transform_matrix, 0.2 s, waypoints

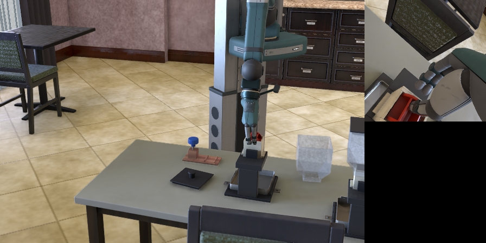R 478 -361 928, -11 19 -98, 66 -72 -21, 20, tips 14 25 125, 23 59 125, 7 60 125. Base. Camera 1693 -1330 1585, -81 46 -36, 50 87 -1
matrix: 0.743 0.660 -0.110 0.478 0.668 -0.721 0.185 -0.361 0.043 -0.211 -0.977 0.928; gripper: 0.020; thumb: 0.014 0.025 0.125; index: 0.023 0.059 0.125; middle: 0.007 0.060 0.125
base: 0.000 0.000 0.000

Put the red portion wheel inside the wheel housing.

matrix: 0.745 0.667 -0.031 0.477 0.665 -0.738 0.111 -0.362 0.051 -0.104 -0.993 0.918; thumb: 0.014 0.027 0.124; index: 0.023 0.063 0.125; middle: 0.007 0.062 0.125
